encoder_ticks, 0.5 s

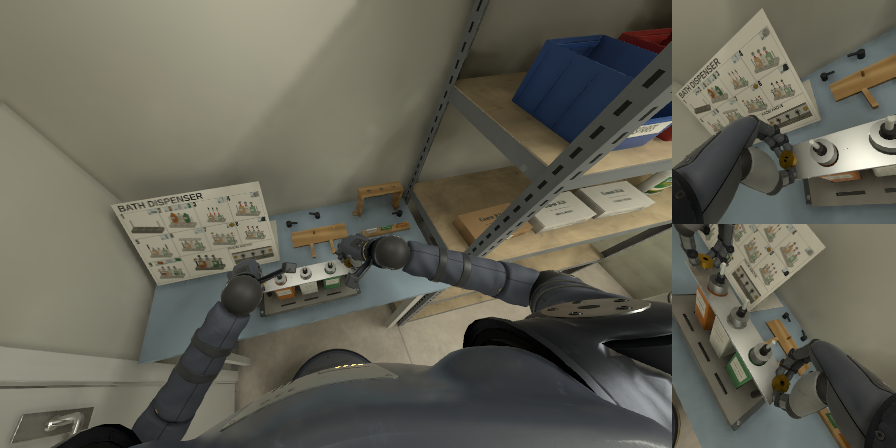R joints 17 47 -55 125 18 -62 39, 396 -124 142, 0 0 -100, 88 47 0, 20, tips 14 30 124, 23 65 125, 6 65 125, -10 43 56, -22 42 51. L joints -2 20 -36 125 -16 -90 55, 398 140 142, 0 0 -100, -96 -29 0, 21, tips 14 -29 124, 24 -65 125, 6 -64 125, -10 -43 56, -22 -42 51. Torso joints 922. Base. Camera 120 -18 763, 56 -13 -82, -23 -97 0
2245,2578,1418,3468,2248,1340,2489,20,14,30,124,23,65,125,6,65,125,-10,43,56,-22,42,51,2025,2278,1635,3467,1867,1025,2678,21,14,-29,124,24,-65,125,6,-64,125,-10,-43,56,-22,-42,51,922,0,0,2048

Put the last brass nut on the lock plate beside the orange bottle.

2148,2322,1479,3438,1891,917,2883,5,18,42,121,22,57,122,6,60,124,-11,42,56,-22,42,51,2148,2562,1573,3447,2378,1377,2233,18,14,-31,124,24,-64,125,6,-62,125,-10,-43,56,-22,-42,51,922,0,0,2048
